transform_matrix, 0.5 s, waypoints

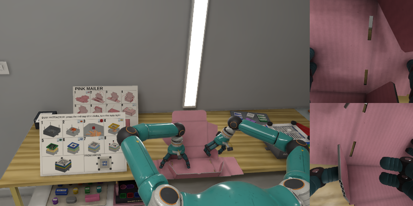R 574 -112 53, 8 37 -93, -34 88 33, 46, tips 0 -33 130, 12 31 130, -12 31 131. L 542 99 16, 0 0 -100, 1 100 0, 126, tips 0 76 146, 12 -74 147, -12 -74 147. Base. Camera -447 344 944, 87 -11 -48, -11 -99 3
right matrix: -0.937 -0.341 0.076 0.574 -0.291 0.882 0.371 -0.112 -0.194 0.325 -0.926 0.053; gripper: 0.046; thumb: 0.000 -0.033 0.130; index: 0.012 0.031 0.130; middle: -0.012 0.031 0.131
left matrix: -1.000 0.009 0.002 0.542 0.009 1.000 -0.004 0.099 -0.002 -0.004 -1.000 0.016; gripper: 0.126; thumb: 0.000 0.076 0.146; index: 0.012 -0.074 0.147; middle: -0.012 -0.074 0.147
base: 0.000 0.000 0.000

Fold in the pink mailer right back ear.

right matrix: -0.997 -0.023 0.069 0.584 -0.003 0.962 0.273 -0.059 -0.073 0.272 -0.959 0.057; gripper: 0.045; thumb: 0.000 -0.031 0.130
left matrix: -1.000 0.009 -0.005 0.542 0.009 1.000 -0.001 0.099 0.005 -0.001 -1.000 0.005; gripper: 0.118; thumb: 0.000 0.064 0.150; index: 0.012 -0.070 0.148; middle: -0.012 -0.068 0.149
